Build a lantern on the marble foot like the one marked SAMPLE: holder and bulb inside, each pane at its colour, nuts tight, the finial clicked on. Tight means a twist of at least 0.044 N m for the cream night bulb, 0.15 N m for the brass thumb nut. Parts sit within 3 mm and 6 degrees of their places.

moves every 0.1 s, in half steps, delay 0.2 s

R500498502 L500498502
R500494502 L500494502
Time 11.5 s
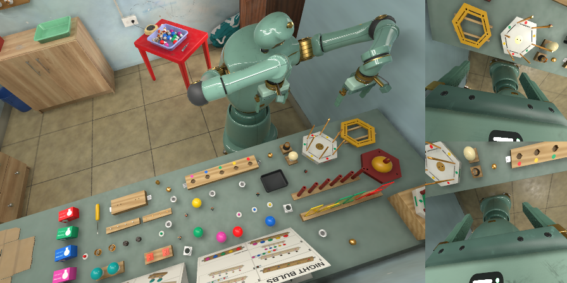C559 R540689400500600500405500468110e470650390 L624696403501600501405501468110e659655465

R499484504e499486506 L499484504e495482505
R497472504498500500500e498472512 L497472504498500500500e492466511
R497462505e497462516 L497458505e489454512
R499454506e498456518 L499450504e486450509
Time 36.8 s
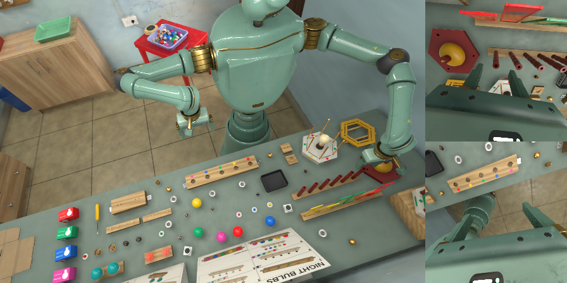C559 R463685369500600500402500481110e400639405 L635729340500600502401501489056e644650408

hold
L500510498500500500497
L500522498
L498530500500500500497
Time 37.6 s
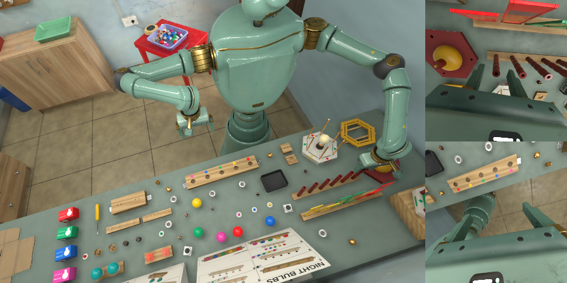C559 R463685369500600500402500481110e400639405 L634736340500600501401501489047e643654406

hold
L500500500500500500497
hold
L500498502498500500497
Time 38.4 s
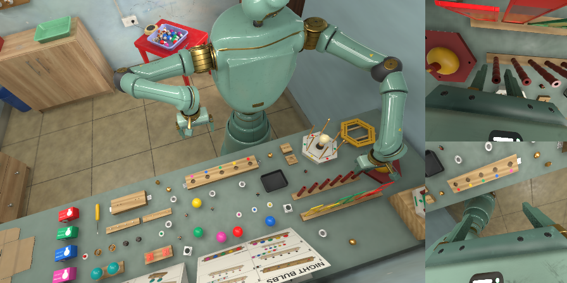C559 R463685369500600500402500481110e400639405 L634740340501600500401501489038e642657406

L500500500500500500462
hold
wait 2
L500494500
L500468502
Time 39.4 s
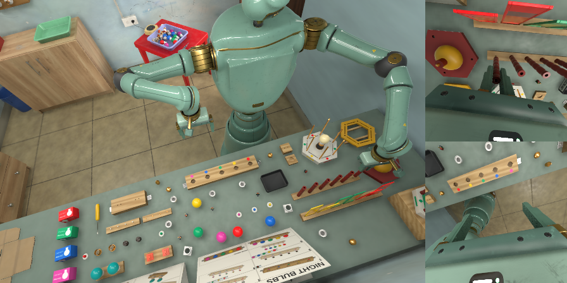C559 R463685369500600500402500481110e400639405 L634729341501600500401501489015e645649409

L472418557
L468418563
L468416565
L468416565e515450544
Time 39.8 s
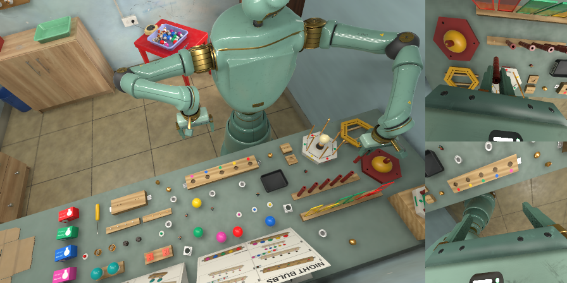C559 R463685369500600500402500481110e400639405 L627710353501600499401501488015e652638419

L468426563
L472464555
L476500546
L486512526
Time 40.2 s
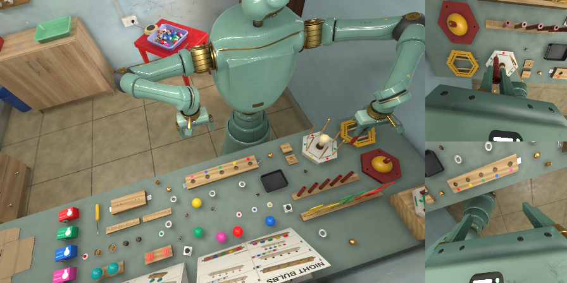C559 R463685369500600500402500481110e400639405 L620696366501600499401501488015e655630428

L496506509
hold
hold
L500502500
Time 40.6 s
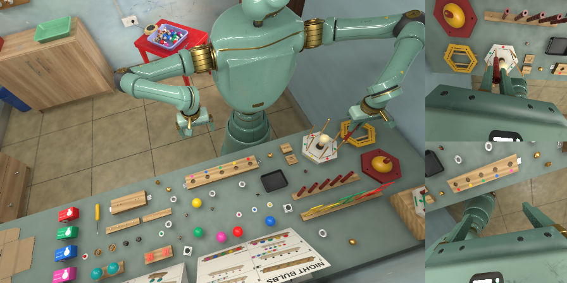C559 R463685369500600500402500481110e400640405 L619698369500600500401500488015e656631430

L500508500
L500512500
L500514502
L500510502
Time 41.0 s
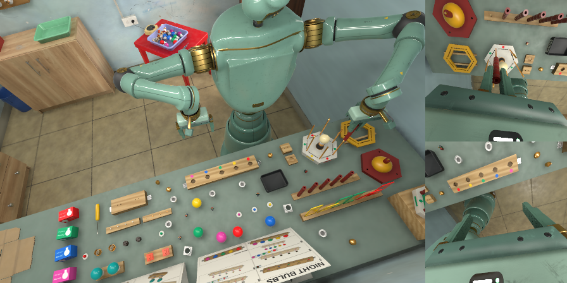C559 R463685369500600500402500481110e400640405 L619699369500600500401500488015e656631429

hold
hold
L500498500
L500504500
L500530500
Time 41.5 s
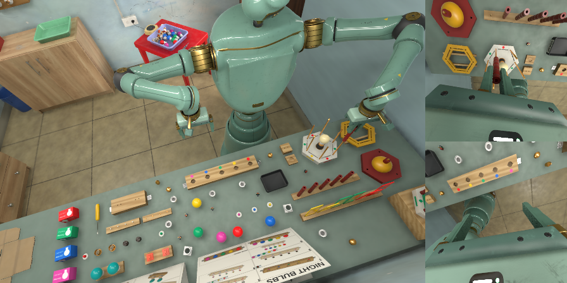C559 R463685369500600500402500481110e400640405 L618701369500600500401500488015e656632429

L500558500
L502572500
L502574500
L500572500
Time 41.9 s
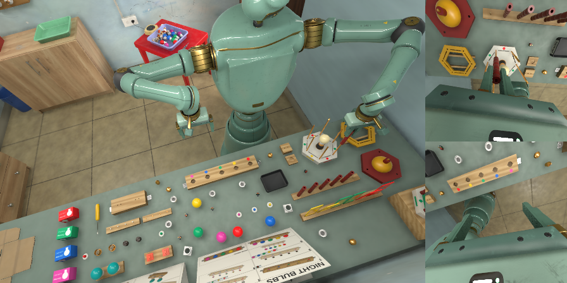C559 R463685369500600500402500481110e400640405 L619710369500600501401500488015e656635428

L500570502
L500572502
L500570500
L500550500
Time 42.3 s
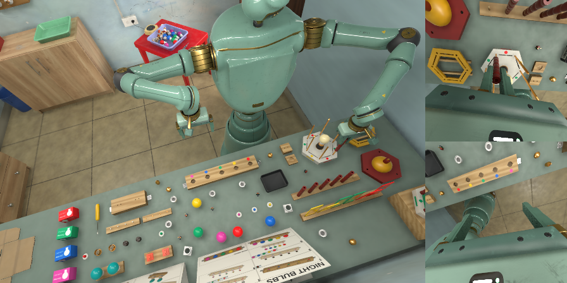C559 R463685369500600500402500481110e400640405 L619728369500600501401501489015e656645424

L500528500e495508493
L500512500
hold
hold
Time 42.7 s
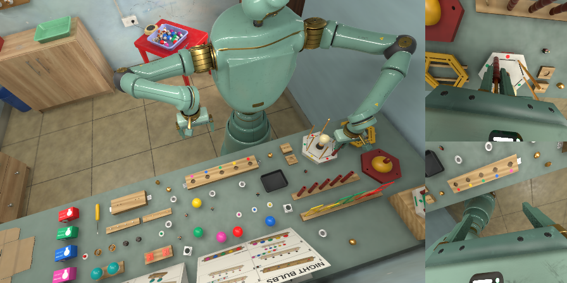C559 R463685369500600500402500481110e400639405 L619736369500600501401500489015e655648422

hold
L500502502500500500521
hold
hold
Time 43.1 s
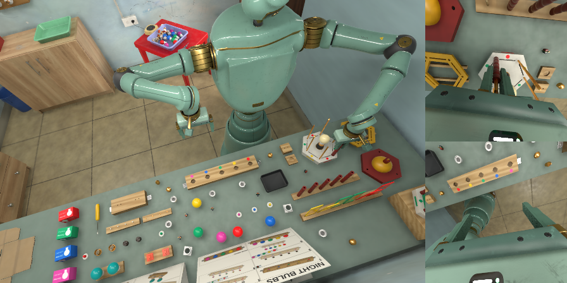C559 R463685369500600500402500481110e400639405 L619736369501600501401501488017e655648422

hold
L500492502
L500460500
L502428500
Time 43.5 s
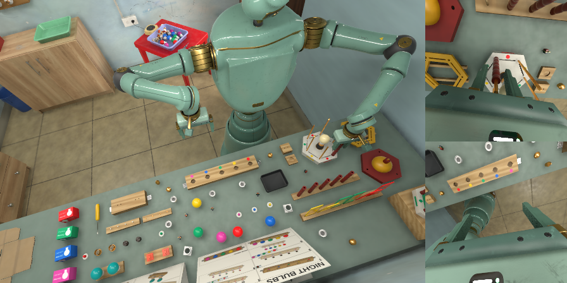C559 R463685369500600500402500481110e400639405 L619736369500600501401501489036e655648422

L502414502
L498416498
L501432474
L503452447
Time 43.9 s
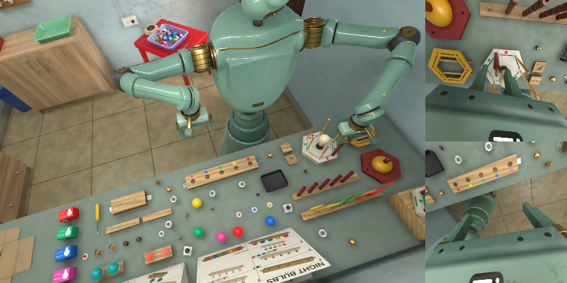C559 R463685369500600500402500481110e400639405 L619719369500600500401500488036e656640426

L505486427
L505520419
L504542421
L505554426
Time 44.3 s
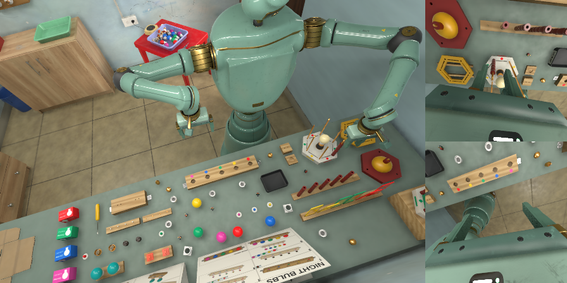C559 R463685369500600500402500481110e400639405 L620715354500600501401501488036e650639416

L505558429
L504556433
L502536460
hold
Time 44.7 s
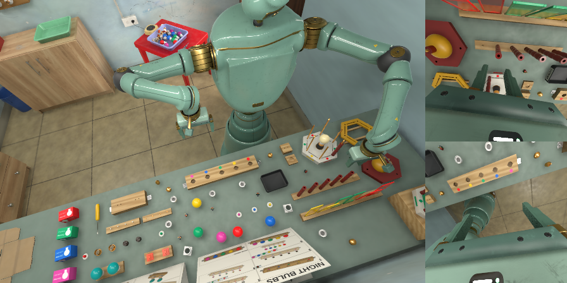C559 R463685369500600500402500481110e400639405 L621726340500600502401501489036e643646407

L502500500
hold
L500502500
L501514496
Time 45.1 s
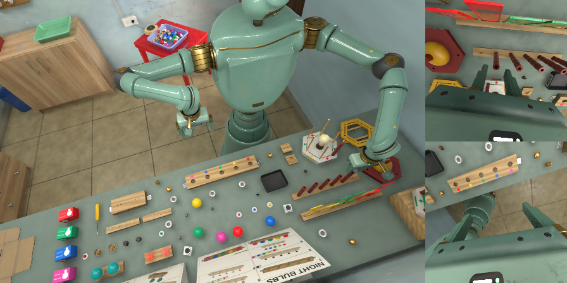C559 R463685369500600500402500481110e400639405 L621729337501600501401501489036e639650403

L501528496e490510490
L500534498
L500534498
L502534500
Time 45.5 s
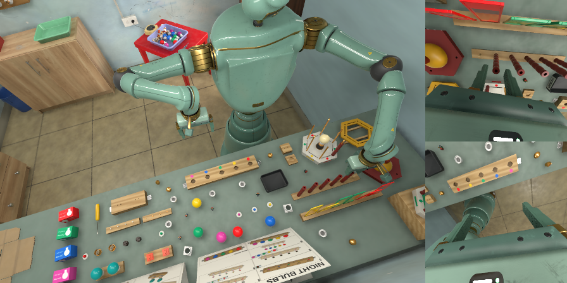C559 R463685369500600500402500481110e400639405 L621734336501600501401501489036e637652401

L500530502500500500500
L500518502
hold
hold
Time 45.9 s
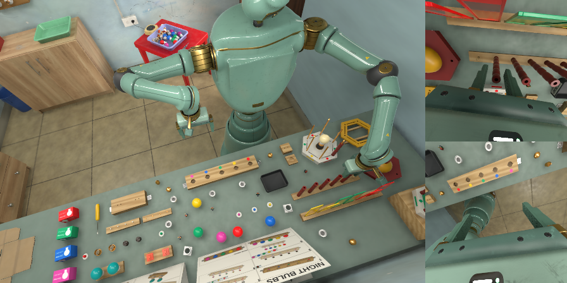C559 R463685369500600500402500481110e400639405 L622740336501600501401501489036e636656401

hold
hold
L500500500500500500464
hold
hold
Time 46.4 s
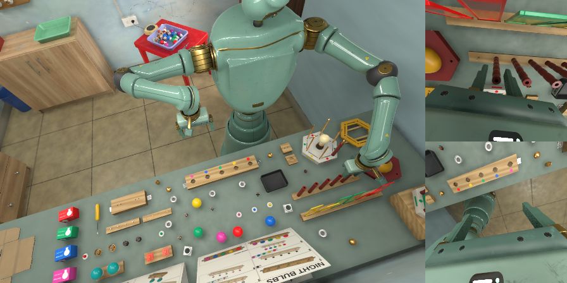C559 R463685369500600500402500481110e400639405 L622740336501600501401501489015e636656401

hold
L500494502
L500466502
L501436504
L500420520
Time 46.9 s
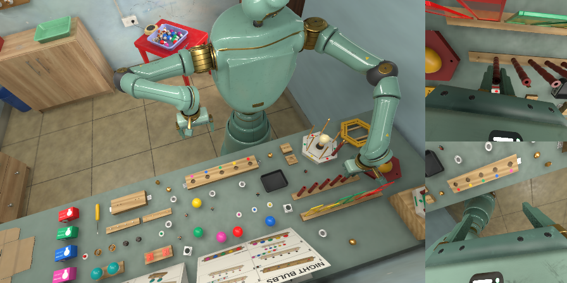C559 R463685369500600500402500481110e400639405 L622737336501600501401501489015e637655401

L500416537
L503416554
L505418566e544444554
L503418572e541442560
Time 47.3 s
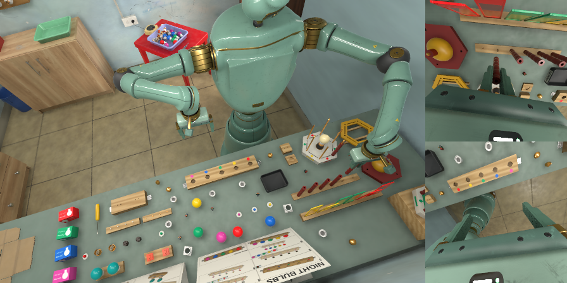C559 R463685369500600500402500481110e400639405 L622722342501600500401501489015e642646406

L503418572
L503420572
L502426576
L504448589
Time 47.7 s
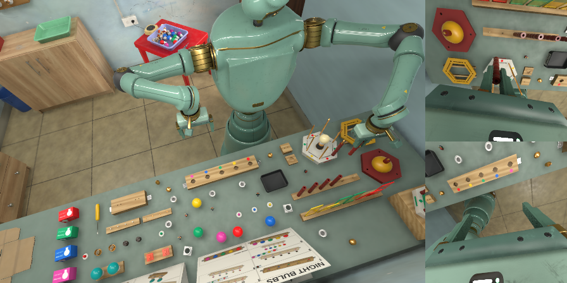C559 R463685369500600500402500481110e400639405 L622704357501600500401501488015e651635419

L505472601
L504498597
L505518585
L503538552
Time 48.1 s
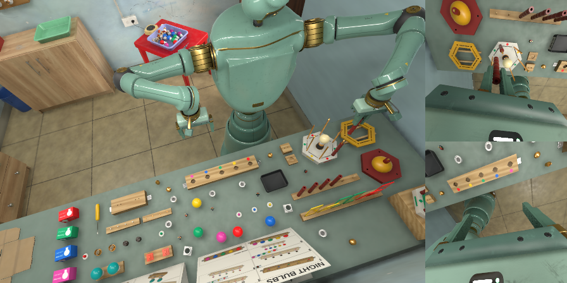C559 R463685369500600500402500481110e400639405 L623695379500600500401500488015e661632440

L500546520
L499532506
L500510502
hold
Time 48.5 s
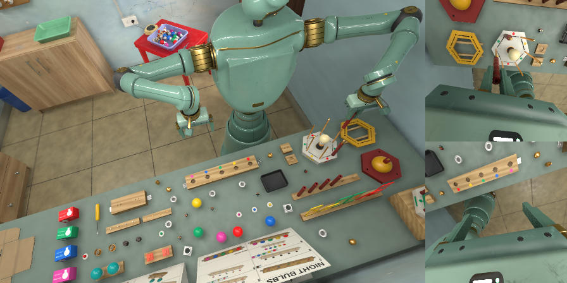C559 R463685369500600500402500481110e400639405 L623702386500600501401500488015e663636445

hold
L500504500
L500508500
L500512500
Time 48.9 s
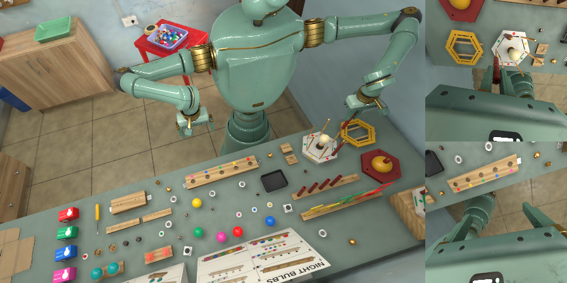C559 R463685369500600500402500481110e400639405 L623703386500600501401500488015e663637445

L500514500
hold
L500502502
hold
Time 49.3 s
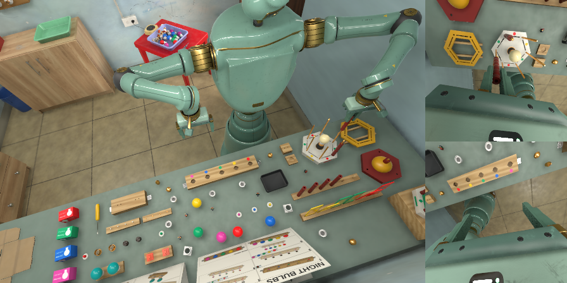C559 R463685369500600500402500481110e400639405 L623706386500600501401500488015e663638444

hold
L500534500
L500570500
L502584500
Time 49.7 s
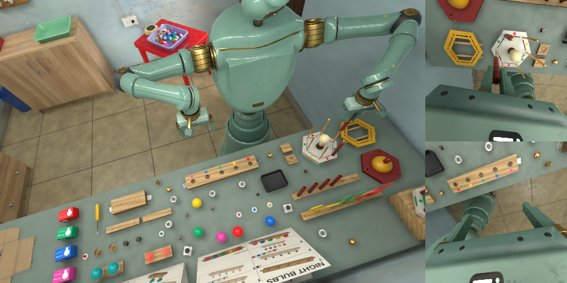C559 R463685369500600500402500481110e400639405 L623709386500600501401500488015e663639444

L500582500
L500584500
L500578500
L500558500
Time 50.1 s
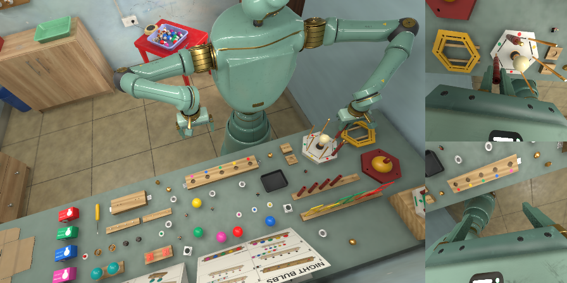C559 R463685369500600500402500481110e400639405 L623727386500600502401501488015e663646439

L502534502
L502514502
hold
hold
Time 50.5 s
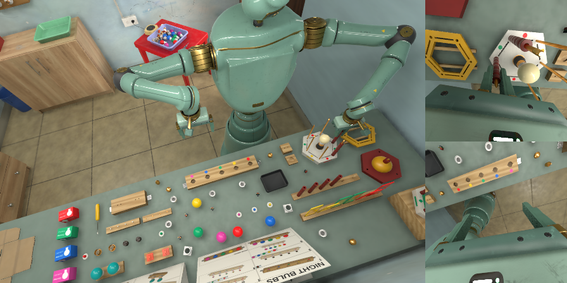C559 R463685369500600500402500481110e400639405 L623736386500600501401500489015e662649438

hold
L500502500500500500521
hold
hold
hold
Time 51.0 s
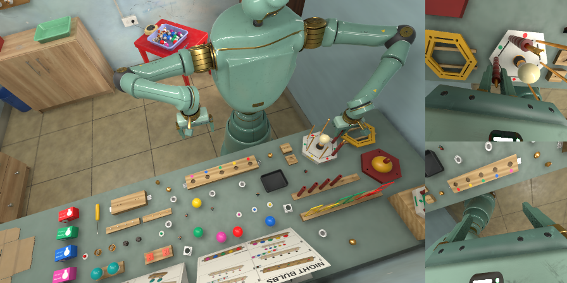C559 R463685369500600500402500481110e400639405 L623736386500600501401501489033e662649438

L500474502
L500432502
L500406500
L498400498
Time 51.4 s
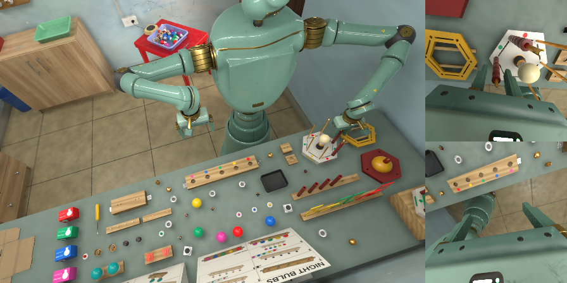C559 R463685369500600500402500481110e400639405 L623732386500600501401501489036e663647440

L491418476
L481452437
L472482408
L468496397
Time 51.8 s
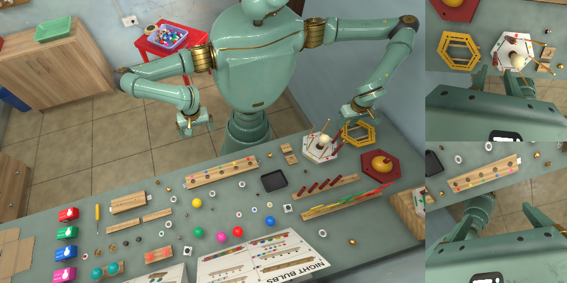C559 R463685370500600500402500481110e400639405 L622713382500600500401500488036e661640437

L468506397
L468512399
L471526402
L472546408
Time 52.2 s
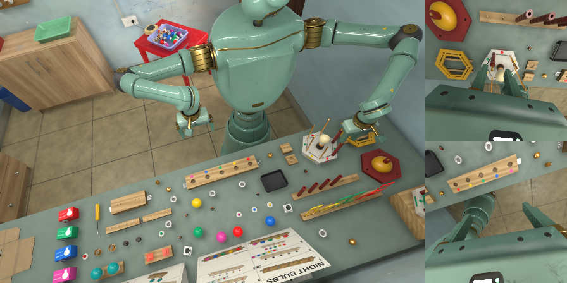C559 R463685369500600500402500481110e400639405 L616713359501600502401501488036e650639416

L473560413
L477564415
L482552437
L490526471
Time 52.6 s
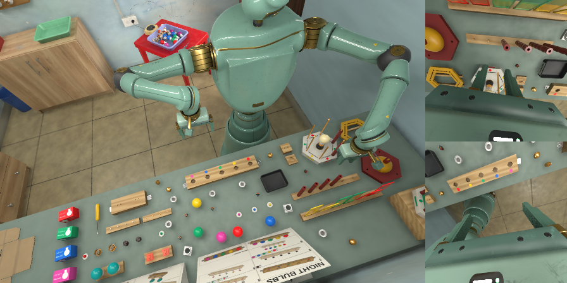C559 R463685369500600500402500481110e400639405 L610724339501600502401501489036e635649400

hold
hold
hold
hold
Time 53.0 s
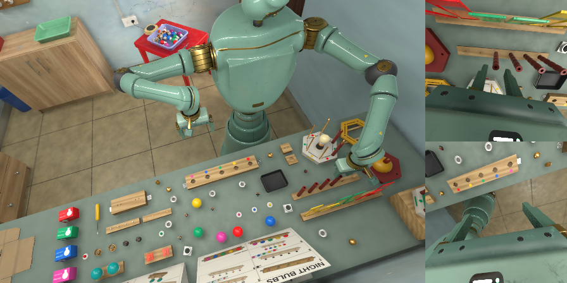C559 R463685369500600500402500481110e400639405 L608729333501600501401501489036e632652398

L501514496
L501528496
L500534498
L500534500
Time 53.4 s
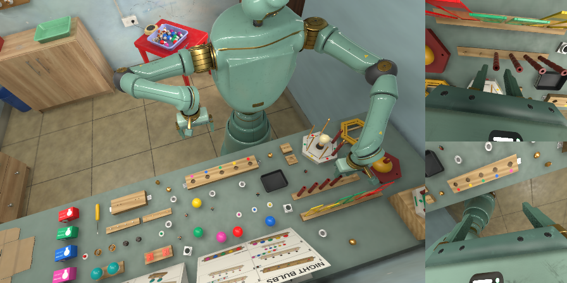C559 R463685369500600500402500481110e400639405 L608731333501600501401501489036e631654397

L500534500e493512496
L500532500
L500518500
hold
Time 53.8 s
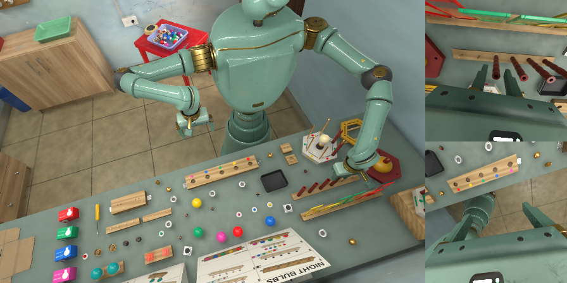C559 R463685369500600500402500481110e400639405 L608739333501600501401501489036e629657396

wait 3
L500498500500500500464
hold
L500500500
hold
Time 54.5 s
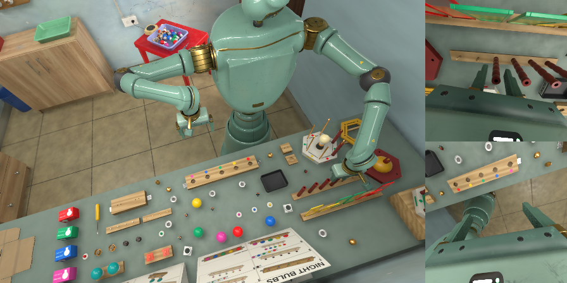C559 R463685369500600500402500481110e400639405 L609740332501600501401501489036e629658396

hold
hold
hold
hold
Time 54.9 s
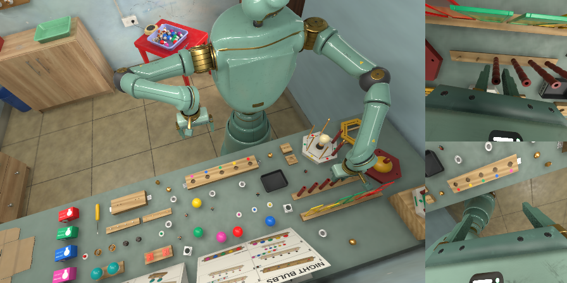C559 R463685369500600500402500481110e400639405 L609740332501600501401501489015e629658396

L500482502
L500452502
L500428510
L497420526
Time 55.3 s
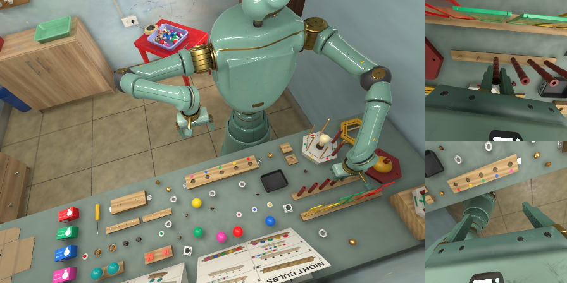C559 R463685369500600500402500481110e400639405 L609736332501600500401501489015e630655396

L493418542
L489416555
L487416563
L488418565e532440541
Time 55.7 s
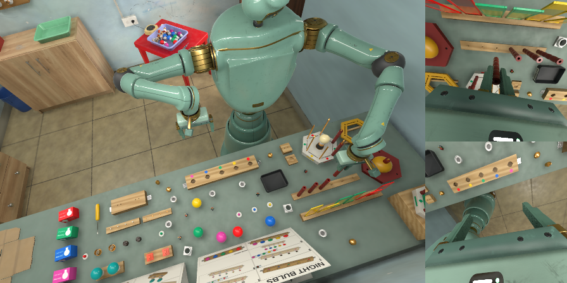C559 R463685369500600500402500481110e400639405 L607718340501600500401501489015e638643403

Re500500500 L488420565e526442542
L488418567e522446541
L488438567
L489474563
